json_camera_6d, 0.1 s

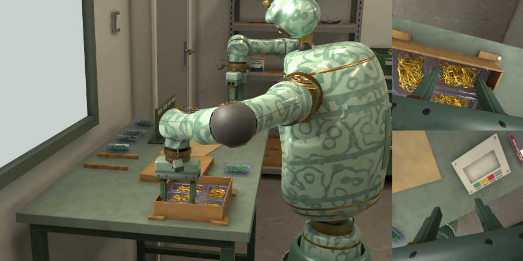R 155 -106 1971, 0 97 26, 48 -23 85, 60. L -47 191 1362, 0 97 26, -98 -5 17, 64. Base. Camera 1367, 0 -97 -26
{"right": {"position": [0.155, -0.106, 1.971], "rotation": [-0.878, -0.128, 0.462, 0.479, -0.228, 0.847], "gripper": 0.060}, "left": {"position": [-0.047, 0.191, 1.362], "rotation": [-0.176, 0.257, -0.950, -0.984, -0.046, 0.170], "gripper": 0.064}, "base": [0.000, 0.000, 0.000]}

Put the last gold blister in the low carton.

{"right": {"position": [0.154, -0.106, 1.971], "rotation": [-0.878, -0.128, 0.462, 0.479, -0.228, 0.848], "gripper": 0.054}, "left": {"position": [-0.046, 0.191, 1.361], "rotation": [-0.176, 0.257, -0.950, -0.984, -0.045, 0.170], "gripper": 0.060}, "base": [0.000, 0.000, 0.000]}
